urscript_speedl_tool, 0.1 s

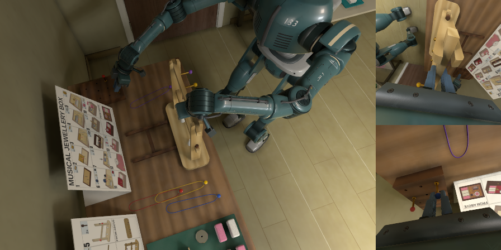R -350 1017 693, -47 87 -15, 31 0 -95, 12. L -2 769 429, -13 91 39, -96 -1 -29, 13. Base. Camera 1097, -1 90 44, 100 2 0

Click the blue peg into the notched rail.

speedl(in_tool([-0.049, 0.024, -0.133, -0.10, -0.14, -0.15]), a=5) # right
rq_move(255) # right
speedl(in_tool([0.000, 0.000, 0.000, 0.00, 0.00, 0.00]), a=5) # left
rq_move(254) # left
set_base([0.000, 0.000, 0.00])
